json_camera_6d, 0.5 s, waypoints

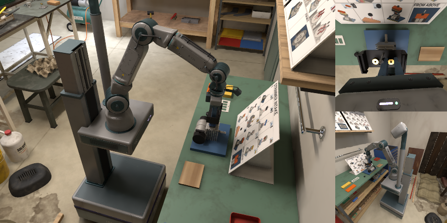R 213 13 1260, 0 77 64, -20 63 -75, 16. Base. Camera 987, 0 -77 -63
{"arm": {"position": [0.213, 0.013, 1.260], "rotation": [0.980, 0.126, -0.154, -0.199, 0.628, -0.753], "gripper": 0.016}, "base": [0.000, 0.000, 0.000]}

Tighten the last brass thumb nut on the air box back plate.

{"arm": {"position": [0.213, 0.014, 1.259], "rotation": [0.960, 0.179, -0.217, -0.281, 0.615, -0.737], "gripper": 0.031}, "base": [0.000, 0.000, 0.000]}
